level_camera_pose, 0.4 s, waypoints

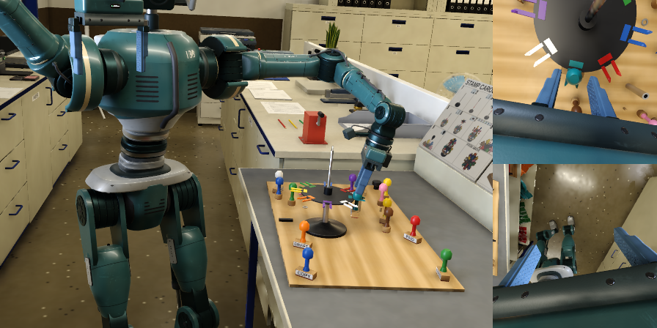R -239 141 1002, 0 100 0, -80 0 -60, 110. L 330 479 1378, -25 97 4, 15 0 99, 40. Base. Camera 621, 2 30 95, 100 -5 0
R440535501500600500420500440110 L582620594475597504515500599040 B500500500

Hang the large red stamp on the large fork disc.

L591616593484599502508500600040
